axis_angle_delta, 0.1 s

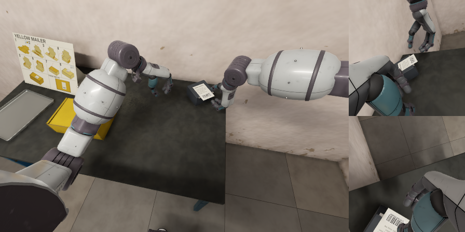R 719 -78 913, 61 48 -64, -50 -40 -77, 42, tips 21 27 153, 29 89 154, 6 89 154. L 632 180 975, 1 0 -100, -66 75 -1, 24, tips 21 -36 154, 29 -80 154, 6 -80 155. Base. Head 11 54. Camera 125 14 1518, 57 12 -81, 20 -98 0

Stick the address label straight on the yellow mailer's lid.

right position: 0.2 0.0 -0.6; gripper: 4.2; thumb: -0.1 0.0 0.0; middle: 0.0 0.0 0.0
left position: 0.0 0.0 0.0; thumb: 0.0 0.0 0.0; index: 0.0 0.0 0.0; middle: 0.0 0.0 0.0
base: 0.0 0.0 0.0
